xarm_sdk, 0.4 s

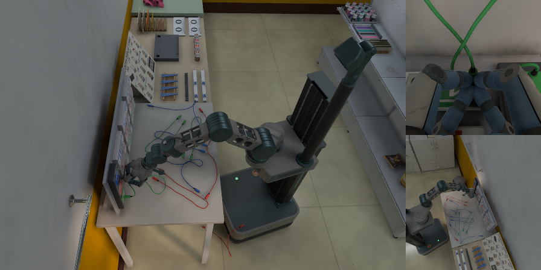R 792 -15 892, 57 -17 -81, 75 51 42, 5, tips 0 -15 155, 15 0 155, 0 10 153, -9 0 153. Base. Camera 750 764 2189, -23 -57 -79, -94 33 4
arm.set_servo_cartesian([791.9, -15.5, 892.2, 152.4, 24.5, 112.0])
arm.set_gripper_position(28)
arm.move_thumb(0.0, -14.8, 155.0)
arm.move_index(14.5, 0.0, 155.2)
arm.move_middle(0.0, 9.5, 153.0)
arm.move_ring(-9.5, 0.0, 152.9)
base.move(0.0, 0.0, 0.0)

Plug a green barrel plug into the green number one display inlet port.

arm.set_servo_cartesian([798.2, -18.0, 897.0, 144.3, 27.1, 108.5])
arm.set_gripper_position(0)
arm.move_thumb(0.0, -3.7, 149.9)
arm.move_index(-4.1, 0.0, 144.4)
arm.move_middle(0.0, -4.5, 145.0)
arm.move_ring(4.5, 0.0, 144.9)
